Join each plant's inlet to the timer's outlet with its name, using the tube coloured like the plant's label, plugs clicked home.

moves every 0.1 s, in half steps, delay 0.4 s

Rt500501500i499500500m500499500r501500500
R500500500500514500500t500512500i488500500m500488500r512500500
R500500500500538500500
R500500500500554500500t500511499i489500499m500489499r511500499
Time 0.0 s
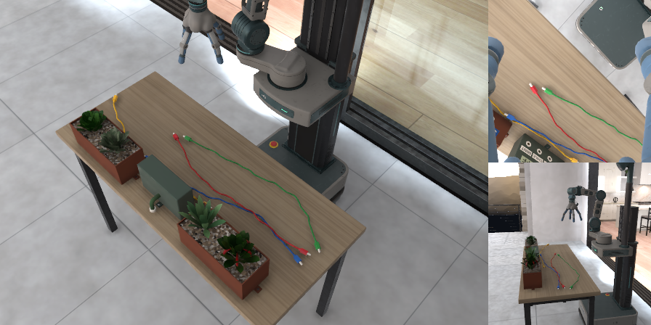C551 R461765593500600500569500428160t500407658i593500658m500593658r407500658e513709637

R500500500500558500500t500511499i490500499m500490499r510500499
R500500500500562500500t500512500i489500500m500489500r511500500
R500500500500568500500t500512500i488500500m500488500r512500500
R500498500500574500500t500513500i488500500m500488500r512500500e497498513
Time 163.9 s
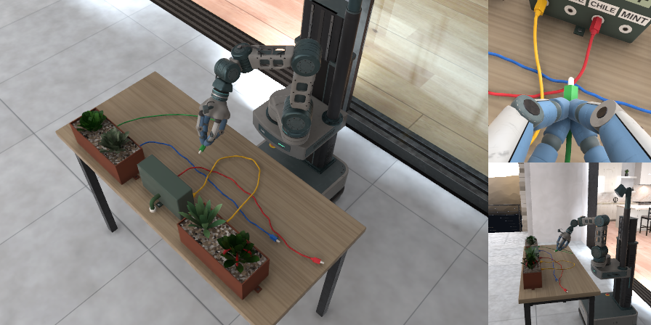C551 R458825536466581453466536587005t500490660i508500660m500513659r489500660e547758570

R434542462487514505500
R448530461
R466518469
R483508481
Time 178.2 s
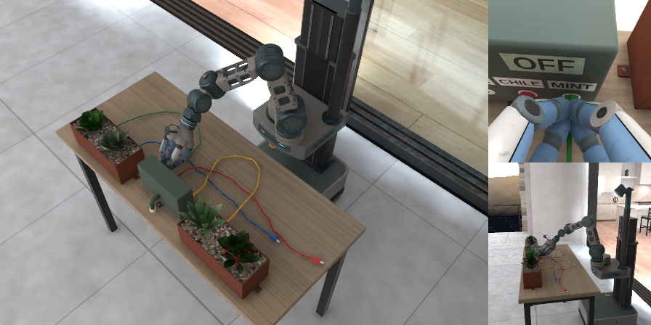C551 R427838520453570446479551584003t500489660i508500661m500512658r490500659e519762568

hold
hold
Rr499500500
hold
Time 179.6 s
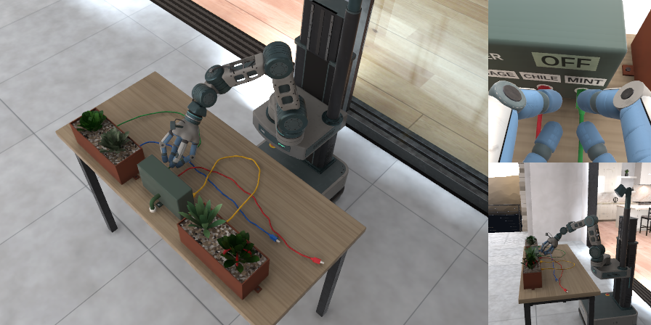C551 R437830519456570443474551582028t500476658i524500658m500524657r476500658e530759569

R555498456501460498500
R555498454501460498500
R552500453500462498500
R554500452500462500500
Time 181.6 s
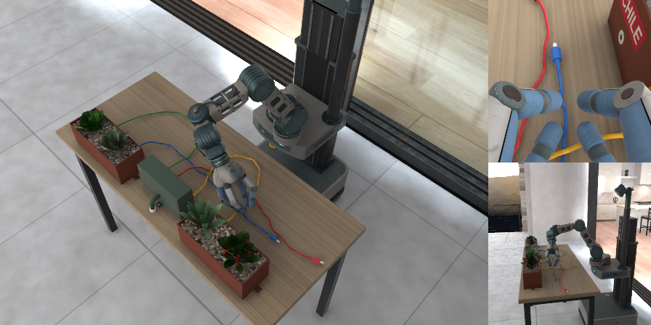C551 R500832469547573451413548488028t500476658i524500658m500524657r476500658e505771546

Re505502495
hold
R500498500
hold
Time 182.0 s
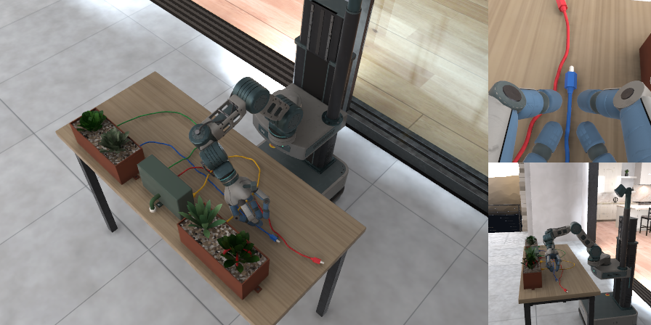C551 R510837461554573459416548476028t500476658i524500658m500524657r476500658e504774540

R505504495
R510512489
R519522483500498500500
R524530480
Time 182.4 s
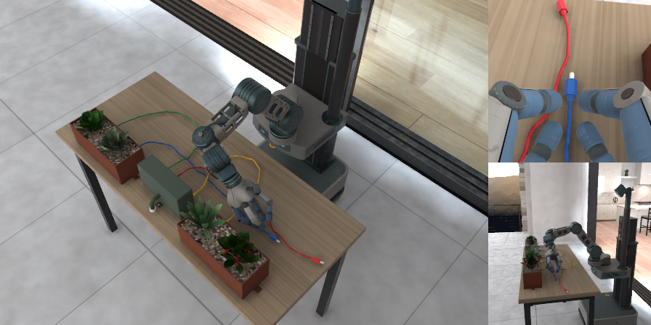C551 R511837460554573458416548476028t500476658i524500658m500524657r476500658e505773540

R521532483
R514530490t500502500i499500500m500499500r502500500
R505522495500500500500t500505500i495500500m500495500r505500500
R501512498t500505500r505500500
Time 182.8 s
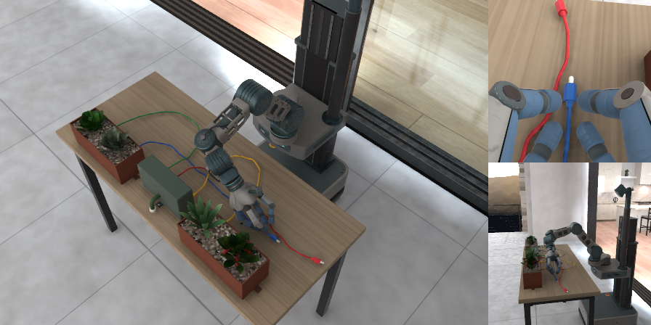C551 R514840458554573458416548475028t500476658i524500658m500524657r476500658e506775538

R500506500t500505500i495500500m500495500r505500500
R500504500t500505500i495500500m500495500r505500500
R500504500t500505500i495500500m500495500r505500500
Rt500506500i495500500m500495500r505500500
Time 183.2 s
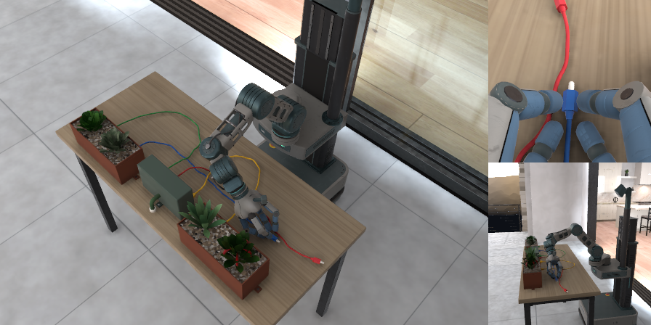C551 R516846455554573459416548475023t500479658i521500658m500521657r479500658e507776536

Rt500506500i495500500m500495500r505500500
Rt500506500i495500500m500494500r506500500
Rt500506500i494500500m500493499r507500499
Rt500507499i494500499m500492498r504500498
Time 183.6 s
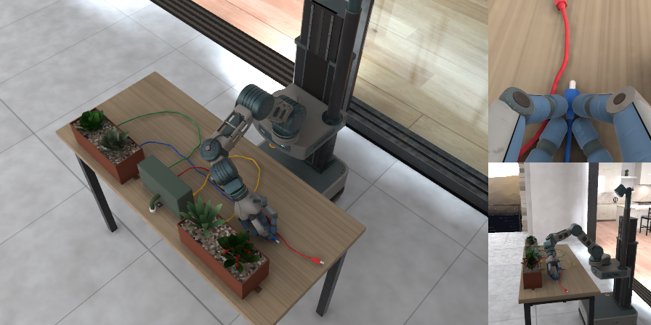C551 R516847456554573459416548475011t500486658i516500658m500516658r484500658e507776536

R500498500t500508499i492500499m500497498r503500498
R500494500i491500498m500497498
R500484500i490500498
R500472500t500508495i491500495m500491496r508500496
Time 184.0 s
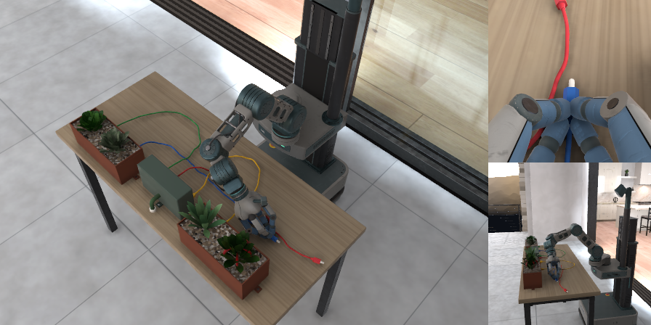C551 R516847456554573459416548475005t500490659i512500659m500514660r486500660e507776536

R500462500t500512494i486500492m500486494r514500494
R498458500t500512494
R500466500t500512494i485500492m500486494r514500494
R500484500t500513493i483500491m500485492r515500492
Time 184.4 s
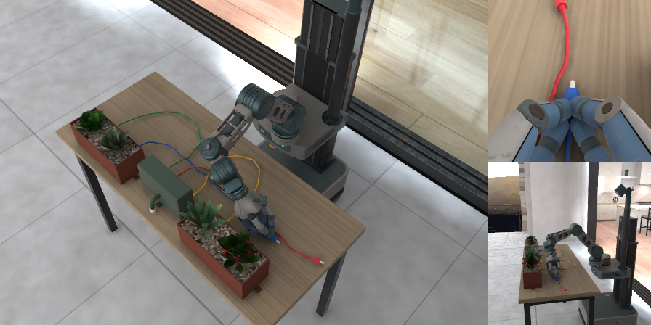C551 R516844456554573459416548475004t500492661i511500661m500515659r485500659e507775537

Ri482500490m500484491r516500491
Rt500514493i481500490m500483491r517500491
Rt500514492
R501498512
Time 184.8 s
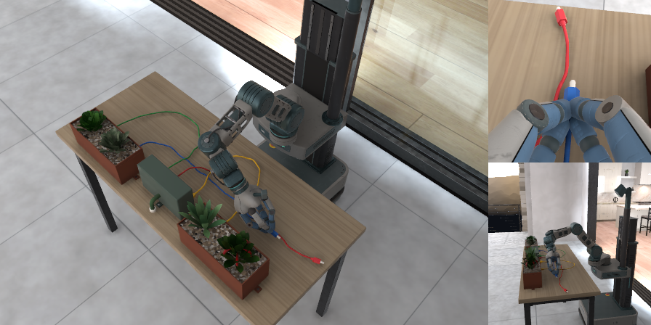C551 R516837456554573459416548475001t500493660i511500660m500513659r487500659e506774538

R503492530500504500500
R506486552501512504500
R508482570502524508500
R513482579504532509500e606448584
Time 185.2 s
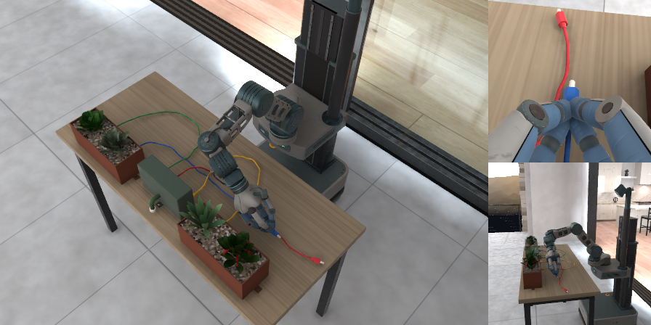C551 R516837456554573459416548475001t500493660i511500660m500512659r487500659e507774538

R512482577507536511500
R512484575507536511500
R510482576506536509500
R510482578508538508500t500512494i484500491m500486493r514500493
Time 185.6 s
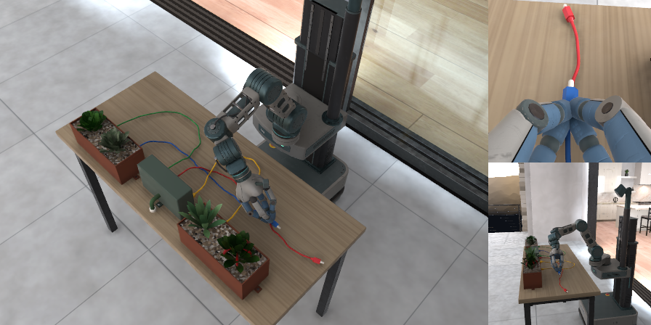C551 R517834468546575452412546486000t500493660i511500660m500512659r487500659e522763553

R511482580510538508500t500511495i486500493m500488494r512500494
R511482582508538506500
R510482584507538504500t500512494i485500492m500487493r514500493
R511480588507538503500t500513493i483500491m500485492r515500492
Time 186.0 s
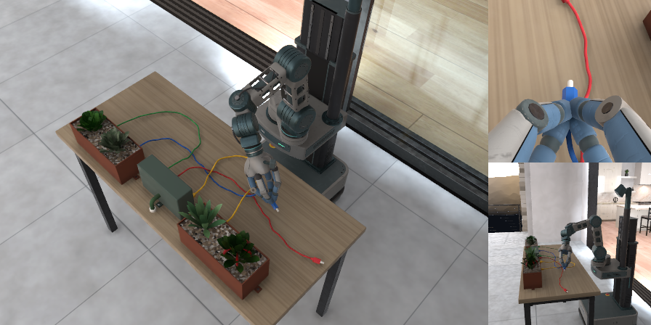C551 R519831484527579445409540513000t500493660i511500660m500512659r487500659e546758569

R511478590507538503500i482500490m500484492r516500492
R504480585504536501500t500514492i481500489m500483491r517500491
R495482575504530501500m500484491r516500491e565522429
R488484571504526499500t500511494i486500493m500488494r512500494e538496444
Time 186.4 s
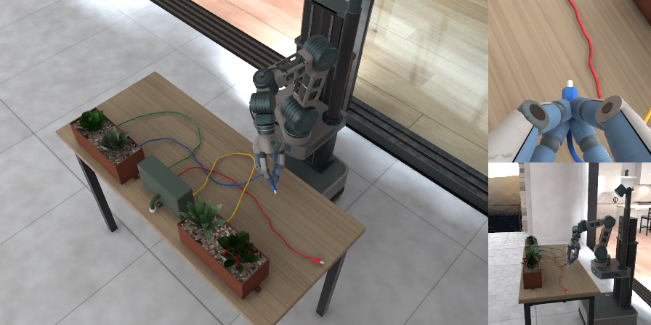C551 R521827502507582443415535540001t500493660i511500660m500513659r487500659e571762579

R470484571502528500500e513478478
R441484572500534500500e493472506
R413488560500536498500e470476505
R399492540498536499500
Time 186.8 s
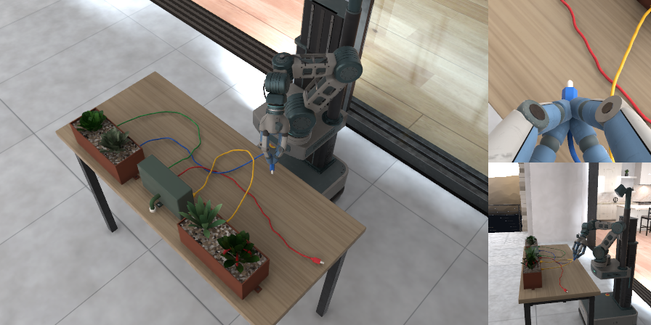C551 R521823519492583445427533560000t500493660i511500660m500512659r487500659e588768568

R390498522494534501500
R390500514492532502500t500512494i484500492m500487493r514500493
R393506501490530502500t500511495i485500493m500488494r512500494
R394516486486528503500t500511494
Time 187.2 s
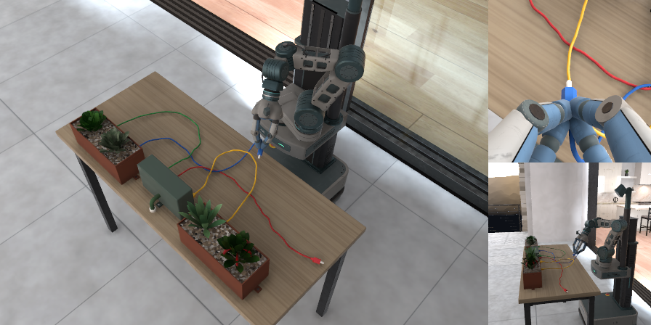C551 R507820532479582447444534576001t500493660i511500660m500513659r487500659e582763567

R404528467485526506500t500511494i485500492
R414540450483524506500m500487494r513500494
R427546435483522508500t500512494i483500491m500486493r514500493
R433550427481520509500t500513493i482500490m500485492r516500492
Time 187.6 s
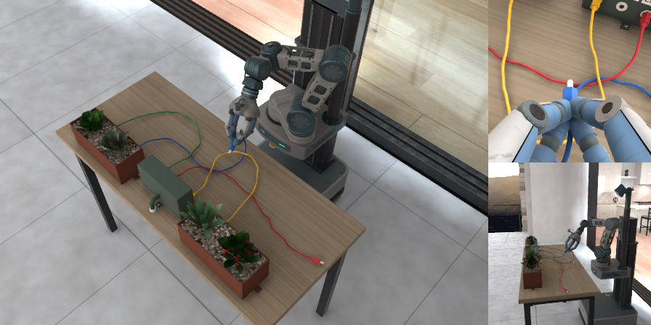C551 R484821534467579448463540584001t500493660i511500661m500513659r487500659e569761566

R437550426483516508500t500514492i481500489m500483491r517500491
R438546428487510507500t500512494i484500492m500486493r514500493
R449536440t500511495i486500493m500488494r512500494
R463524455497502503500
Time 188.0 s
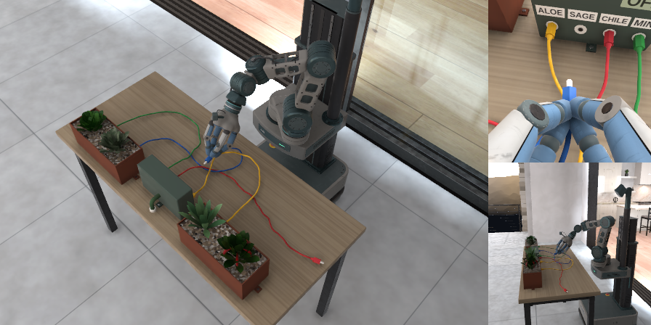C551 R466830523455571446476549584001t500493660i511500660m500513659r487500659e557759571

R479512472t500511494i485500492
hold
R497500497
hold
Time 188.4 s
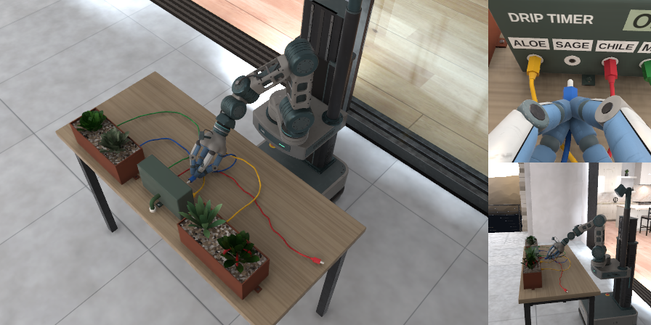C551 R453839509450566444479554582001t500493660i511500661m500513659r487500659e541758568

hold
hold
hold
hold
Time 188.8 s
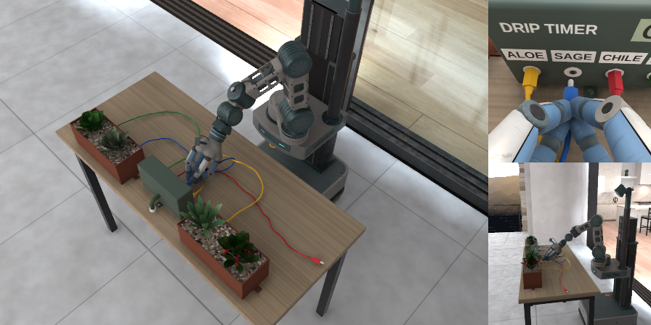C551 R452840507449565444479554582001t500493660i511500660m500513659r487500659e539758568

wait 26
R495498497504500499500
R493496496
R492498494502502500500
R492500494502502500500
R492500494
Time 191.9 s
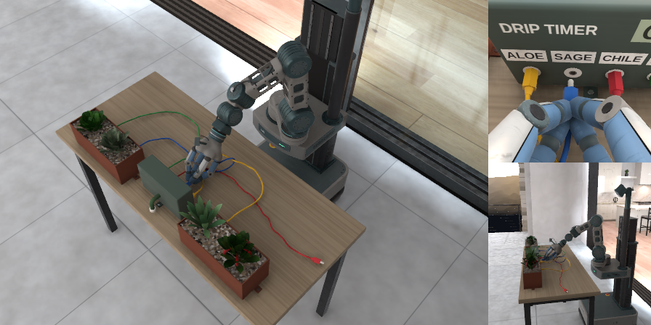C551 R451839507449566444479553582001t500493660i511500660m500513659r487500659e539758568

R492500494
R492500494
R492500494
R490498492
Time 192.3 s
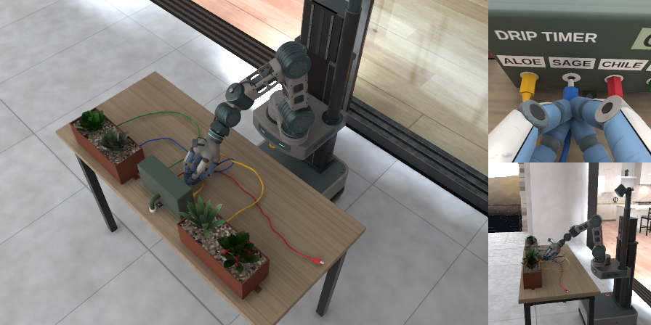C551 R450839505449567446480552583001t500493660i511500660m500513659r487500659e538759567

R489498490
R489498488
R489498488
R487498487
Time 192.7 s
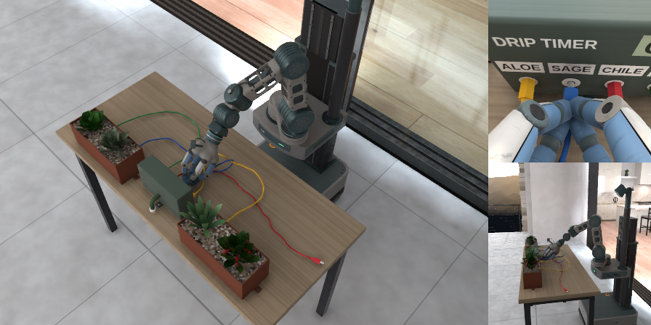C551 R448839504449567446481552583001t500493660i511500660m500513659r487500659e536759566

R484498485
R482498486
R482498486
R482496484
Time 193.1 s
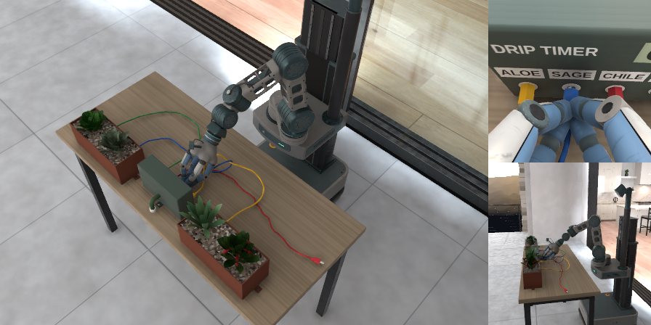C551 R448839503450568446481552583000t500493660i511500660m500513659r487500659e535759566

R481496480
R484498483
R481498482
R478498478
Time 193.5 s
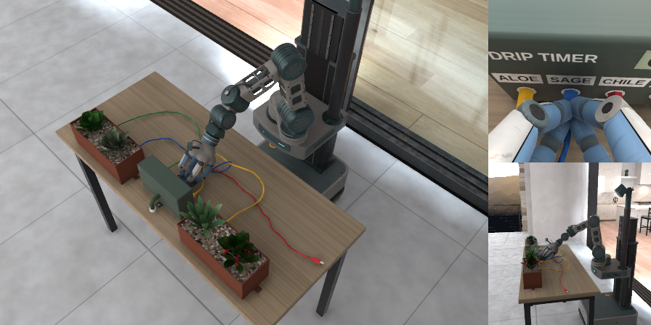C551 R446838502450568446481552583000t500493660i511500660m500512659r487500659e533759565

R498502499500500500500
R500502498497500503500
hold
hold
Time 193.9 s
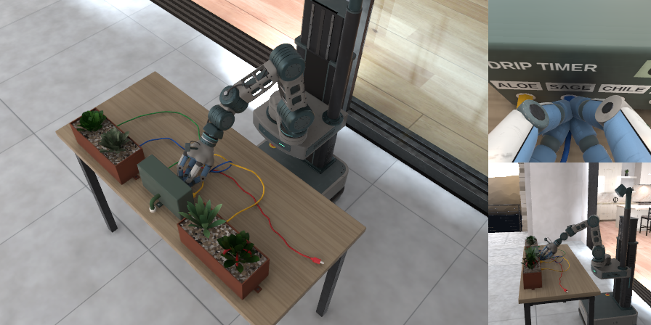C551 R445838501450569447482551584000t500493660i511500660m500512659r488500659e533759565

Rt500512494i484500492m500487494r512500494
Rt500512493i482500490m500486492r513500493
R497502497499498502500t500513493i481500490m500485492r514500493
R500502498i480500489m500484492r515500492
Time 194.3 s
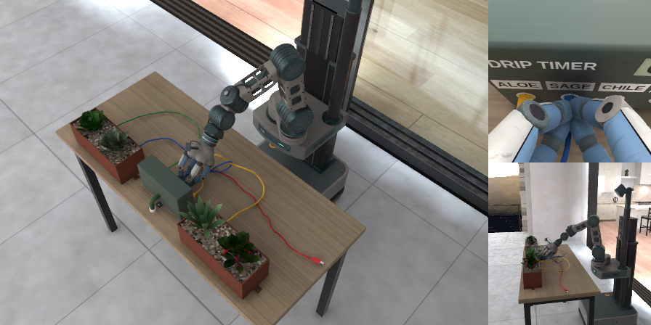C551 R445838501450568447482552584000t500494660i512500660m500511659r489500658e533759565

R502502501t500513493
hold
R500502500498500500500
hold
hold
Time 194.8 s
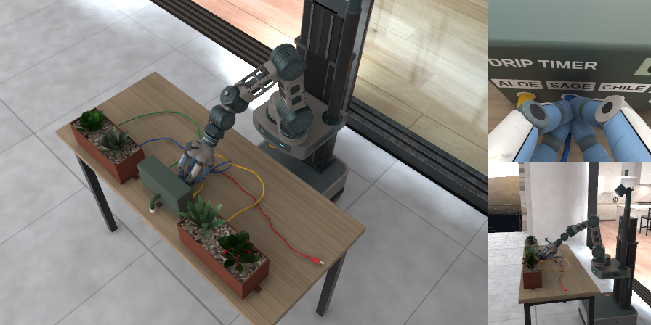C551 R446838502449567446481552583000t500494660i511500660m500511659r489500658e534759565

Ri481500489
Rt500507495i487500492m500490494r509500494
Rt500492499i501500495m500502497r497500497
Rt500485499i512500498m500512499r488500499
Rt500486500i512500498m500513499r487500500
R502500501t500489499m500514500r487500501
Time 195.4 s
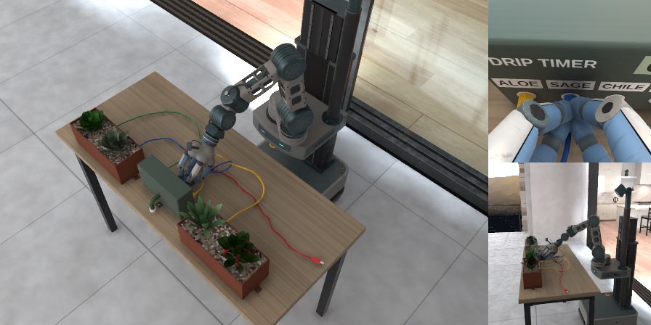C551 R446839502449567446481553583000t500494659i512500660m500511659r489500658e534759565

Rm500506500r494500501
R500498500m500501500r499500500
hold
Rr501500500
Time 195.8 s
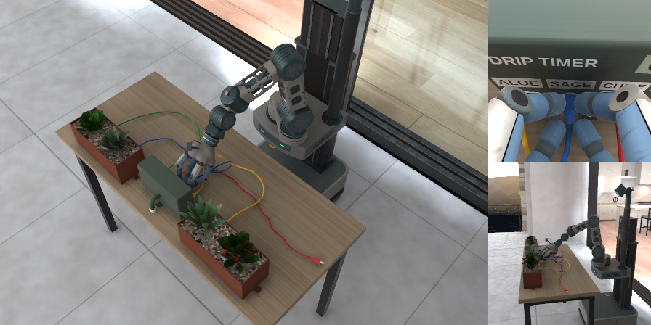C551 R446839502449567446481553583025t500478658i523500657m500523657r477500657e534759565

R500498500
R507486504
R519470510500498500500
R545460500500494500500
R566458484502486500500
R575470468502476500500
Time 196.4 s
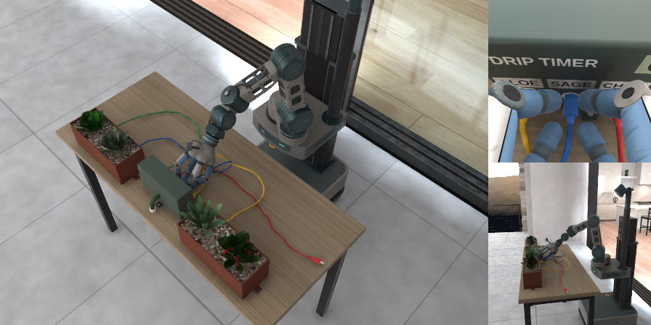C551 R446838502449567446481553583029t500476657i524500657m500524657r476500657e535759566

R570484459501466498500
R568494455501462498500
R567496453501462498500
R567498453501460498500
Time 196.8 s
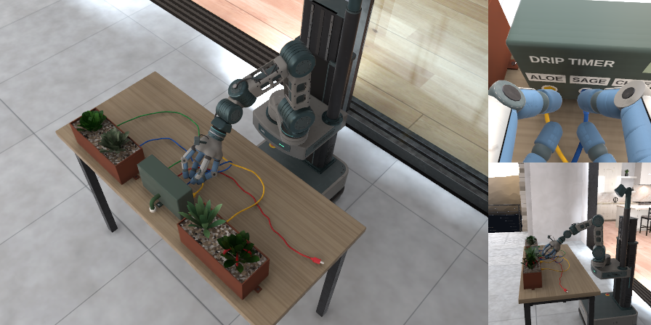C551 R457830500453567442474552581029t500476657i524500657m500524657r476500657e545758569

R565498452502460500500
R563500452502462500500
R565500452501462498500
R565498452501460498500
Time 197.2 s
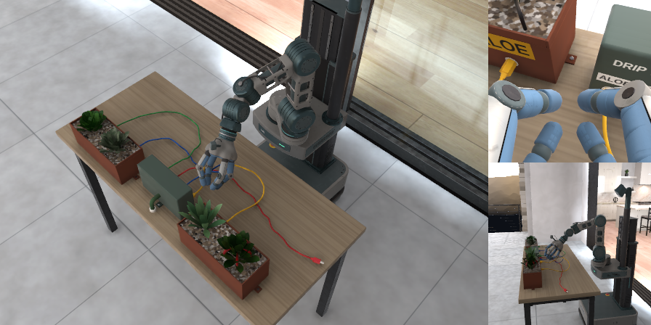C551 R473829490471568433454551572029t500476657i524500657m500524657r476500657e545758569

R563500452502460500500
R564500450500462500500
R564500450500462500500
R565500452502462500500
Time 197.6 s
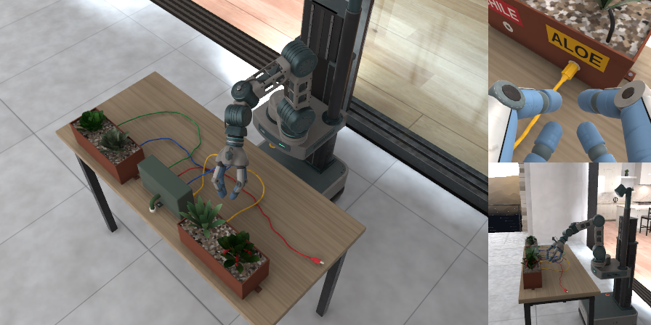C551 R487829480492570429435551557029t500476657i524500657m500524657r476500657e541758567

R565502452502462500500
R564504450502462500500
R564506450500462500500
R564508450500462500500e471524445
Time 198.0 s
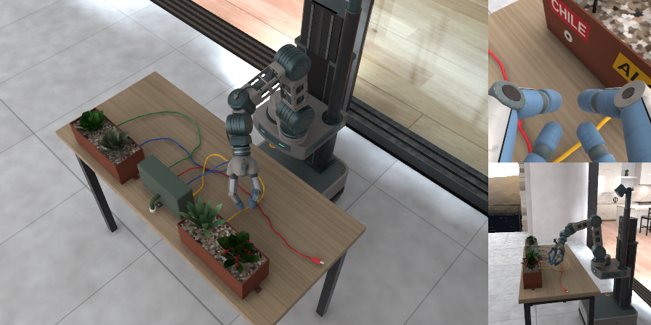C551 R502828469512571430421550537029t500476657i524500657m500524657r476500657e535759562

R565510452502460500500
R567514451502460500500
R562518450500462500500
R566520449500466500500
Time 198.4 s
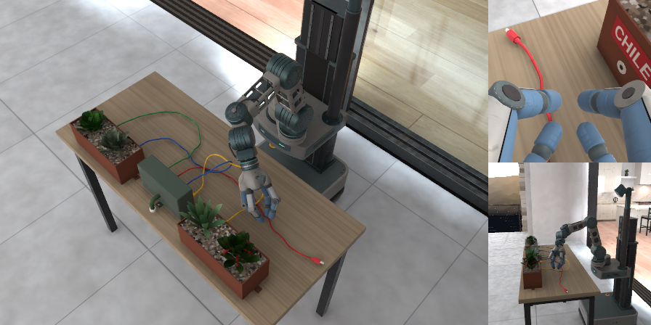C551 R516830458531572438414549514029t500476657i524500657m500524657r476500657e528763552

R568522449500472500500
R558520458498482500500
R542516469498492500500
R521506485
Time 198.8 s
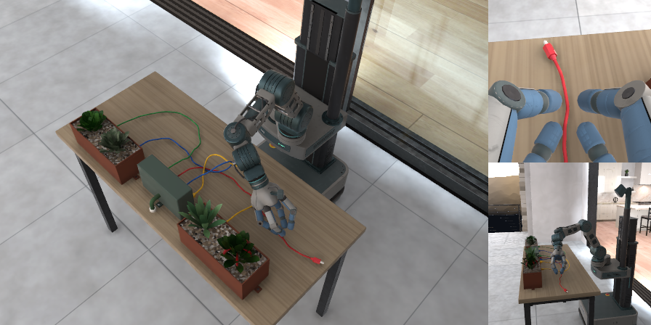C551 R531833448547573451413548489029t500476657i524500657m500524657r476500657e522770538

R507502494
hold
hold
R505504497
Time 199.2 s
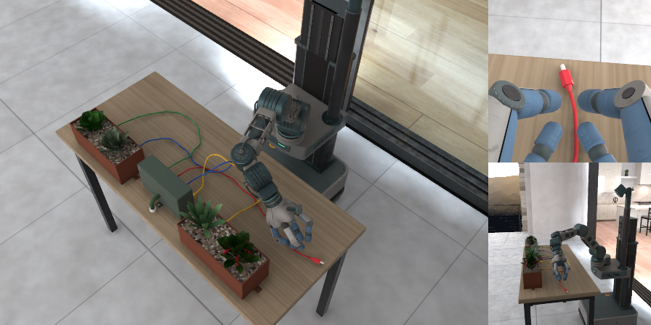C551 R542837440552574457415548479029t500476657i524500657m500524657r476500657e522775530

R510508489
R517516484
R520520479
R522524478
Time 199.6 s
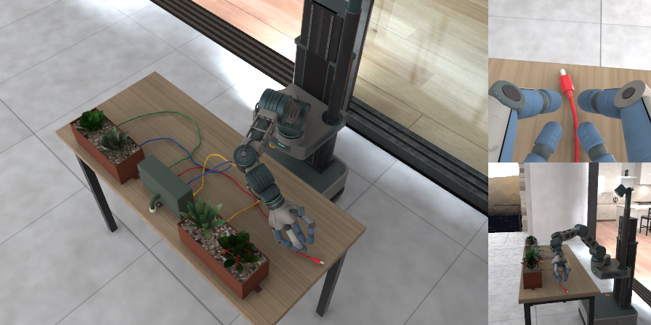C551 R543837439552573456415548479029t500476657i524500657m500524657r476500657e523775530

R518526481500502498500
R511524487
R507520494t500505500i495500500m500496500r505500500
R502514500
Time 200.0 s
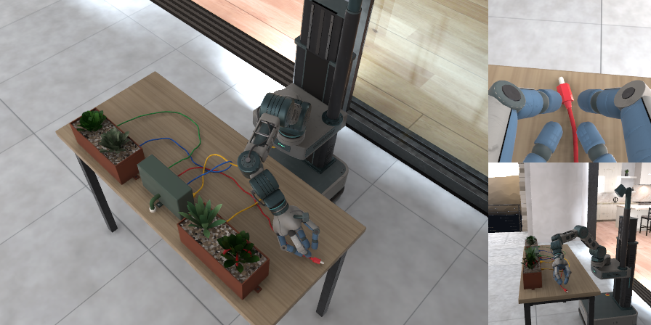C551 R547841435552573456415548479029t500476657i524500657m500524657r476500657e524778527

R500508502t500505500i495500500m500496500r505500500
R500506502t500505500i495500500m500496500r505500500
R500504502t500505500i495500500m500496500r505500500
R500502500t500505500i495500500m500496500r505500500
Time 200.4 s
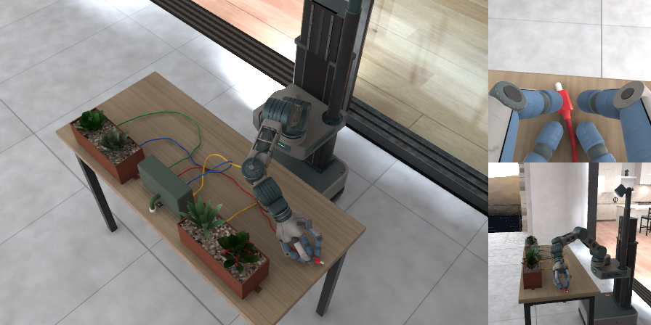C551 R549846433552573456415549480023t500480657i521500657m500522657r479500658e525779525

Rt500505500i495500500m500496501r505500500
R500500500t500505500i495500500m500496501r506500500
Rt500505500i495500500m500495500r506500499
Rt500505500i495500500m500494500r508500499
